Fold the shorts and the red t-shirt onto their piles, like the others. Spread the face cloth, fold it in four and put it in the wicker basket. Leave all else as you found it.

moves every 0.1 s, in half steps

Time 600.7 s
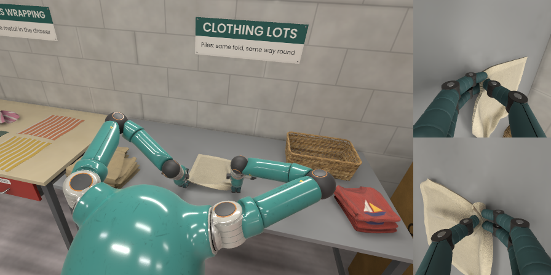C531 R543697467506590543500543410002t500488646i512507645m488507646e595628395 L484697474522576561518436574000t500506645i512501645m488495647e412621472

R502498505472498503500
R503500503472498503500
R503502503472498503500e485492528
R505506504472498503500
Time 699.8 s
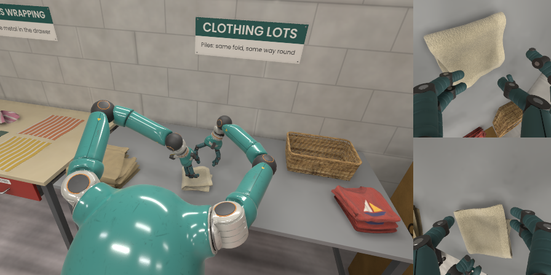C531 R505684503464593505593536491095t500443646i512555647m488556646e562643436 L494680477538585535518456588054t500535646i512463646m488466646e402605466

R498486490501494487500 L444472492493494516500
R498490490500494487500 L444474497493494515500
R496492489500492487500 L445476499496496514500
R492494488499490484500 L445478501496498514500e466482482
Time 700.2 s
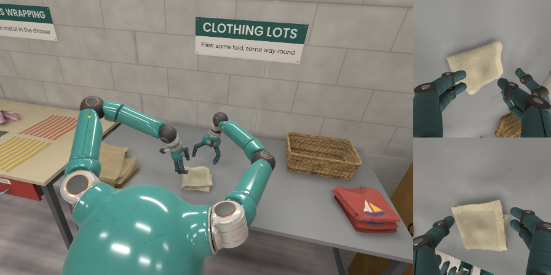C531 R505681501473596504596527496095t500443646i512555647m488556646e560639437 L482675476527590533519461590053t500535646i512465647m488466646e394601463

R491494487499490484500 L446478502494498513500e466484482
R489494486499492484500 L444480503494498513500e461490484
R487496485500492485500 L441482504494498513500e461494484
R483496484500492485500 L438484505494498513500e459496484
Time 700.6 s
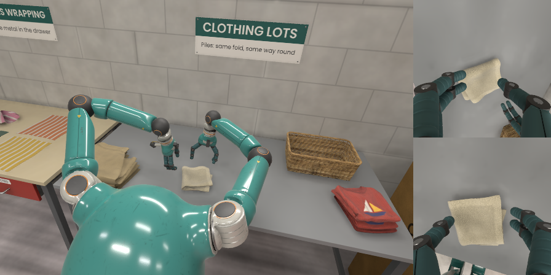C531 R503680498485599502599515503095t500443646i512555647m488556646e557636438 L469670477518594530521467592053t500535646i512465647m488466646e386598459

R483496484499492484500 L438486505494498513500e461498484
R483496484498492486500 L443488505495498511500e465502486
R485500484500492487500 L449492505496498509500e469500486
R486500487501494489500 L459494503498498510500e476500489
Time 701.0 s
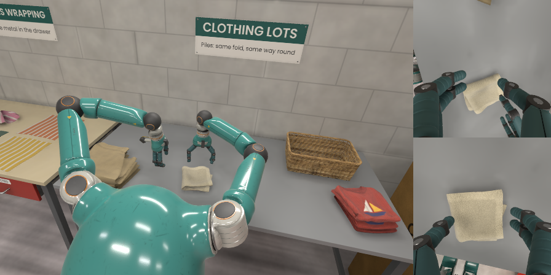C531 R500680494496600500600504509095t500443646i512555647m488556646e553634440 L456668478510596526523472593053t500535646i512465647m488466646e377598456

R489498491499496493500 L471496502e484502493
L481500502498500504500
R498500499501498498500
hold
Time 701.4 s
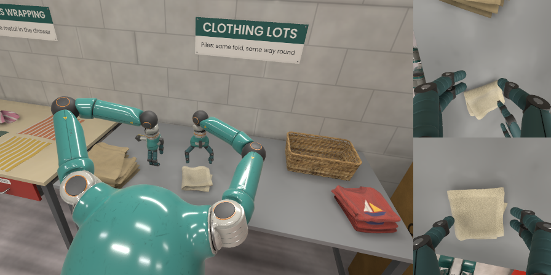C531 R498680493500600500599500511095t500443646i512555647m488556646e551633441 L452667478507597525523474594053t500535646i512465647m488466646e374598455

R498500499500500500500
hold
R497504497t500502500i500498500m500497500
R495510491500502500500t500509500i500494501m500493501
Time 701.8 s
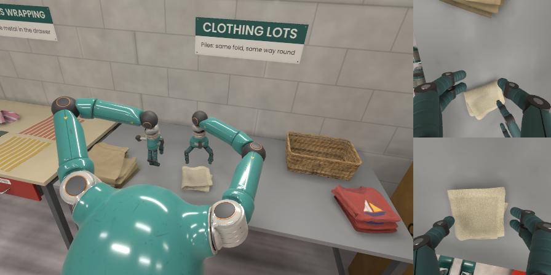C531 R498680492500600500599500511094t500444646i512555647m488555646e551633441 L452667478506597525523474594053t500535646i512465647m488466646e375598455

R494518484t500503500i500498500m500497501
R491526481500504500500t500509500i500493500m500492500
R492532479500506500500t500498500i500499500m500499500
R493534481t500504500i500495500m500495500
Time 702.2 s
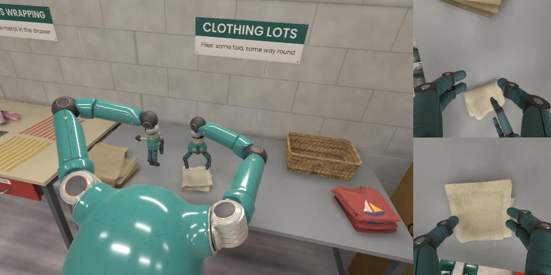C531 R496686488500600501600500507082t500450646i512550647m488549647e553636440 L452667478506597525523474594053t500535646i512465647m488466646e375598455

R494534484499504502500t500496500i500503500m500503500
R495534487m500503500
R498534490
R499532493
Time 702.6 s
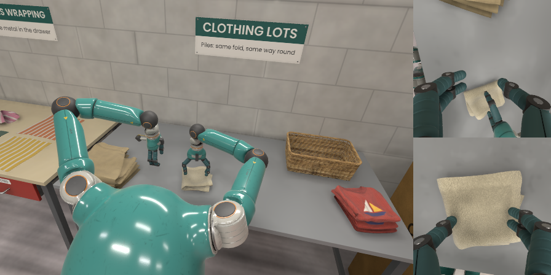C531 R495694485499600500600501506087t500447646i512552647m488551647e554640440 L452667478506597525523474594053t500535646i512465647m488466646e375598455

R500526496
R499520497
R498512499
hold
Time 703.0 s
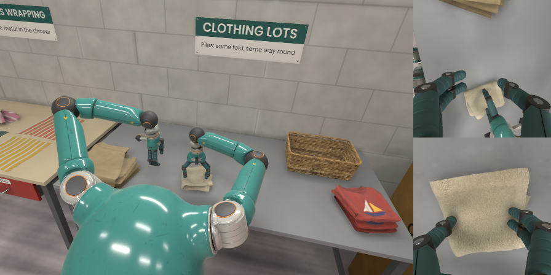C531 R495697485499600500600501506088t500447646i512552647m488552647e555642440 L452667478506597525523474594053t500535646i512465647m488466646e375598455

Rt500499499
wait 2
R500502500
R500504500
R500506500
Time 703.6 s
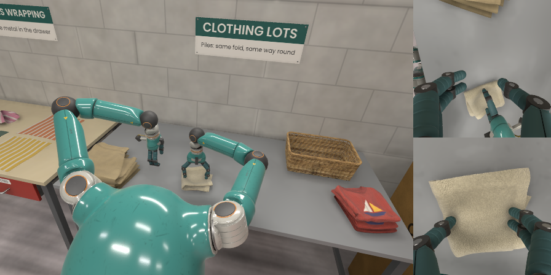C531 R495698485499600500600501506089t500446645i512552647m488552647e555642440 L452667478506597525523474594053t500535646i512465647m488466646e375598455

hold
R500504500
R501506498i500499500
hold
R500506500t500500501
R500506500
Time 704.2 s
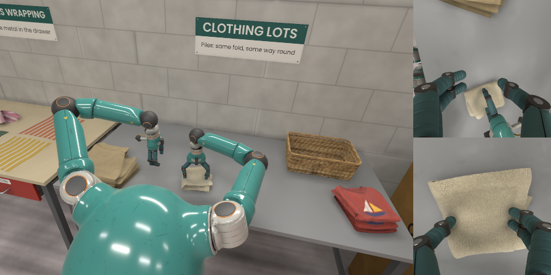C531 R495698485500600500600500506089t500446646i512552647m488552647e555643440 L452667478506597525523474594053t500535646i512465647m488466646e375598455

Rt500501501m500501500
hold
R500508500
Ri500499500
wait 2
Rt500504500i500494500m500495500
hold
Rm500495500
Ri500494500m500494500
Rt500503500i500494501
R503508499t500498500m500494501
Ri500494501m500494501
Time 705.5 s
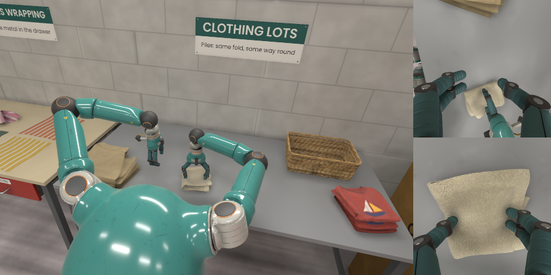C531 R495698485500600500600500506081t500449646i512547647m488547646e555643440 L452667478506597525523474594053t500535646i512465647m488466646e375598455

Ri500495500
Ri500495500m500495500
Ri500495500m500495500
Ri500495500
Ri500495500m500495500
Ri500495500m500495500
R498506499i500495500m500495500
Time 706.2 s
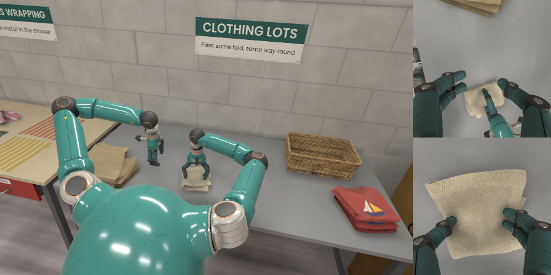C531 R495698485500600500600500506078t500447646i512542646m488542646e555643440 L452667478506597525523474594053t500535646i512465647m488466646e375598455

Ri500495500m500495500
R498508499i500495500m500495500
Ri500495500m500495500
Ri500495500m500495500
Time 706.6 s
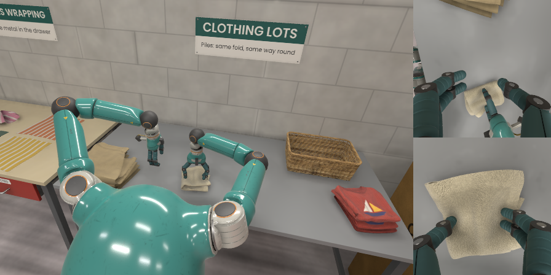C531 R495698485500600500600500506074t500447646i512539646m488538646e555643440 L452667478506597525523474594053t500535646i512465647m488466646e375598455

Ri500495500m500495500
Ri500495500m500495500
Ri500495500m500495500
Ri500495500m500495500
Ri500495500m500495500
Ri500495500m500495500
Ri500495500
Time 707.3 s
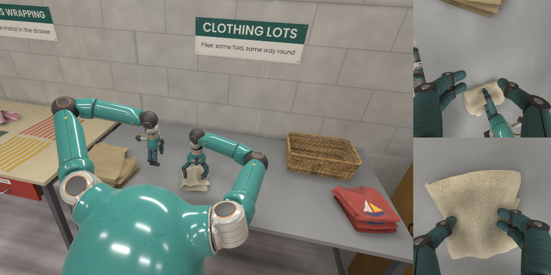C531 R495698485500600500600500506067t500447646i512532646m488531646e555643440 L452667478506597525523474594053t500535646i512465647m488466646e375598455

Rm500496500
Ri500495500m500496500
Rm500496500
Ri500496500m500496500
Ri500496500m500496500
Ri500496500m500496500
Ri500496500m500496500
Ri500496501m500496501
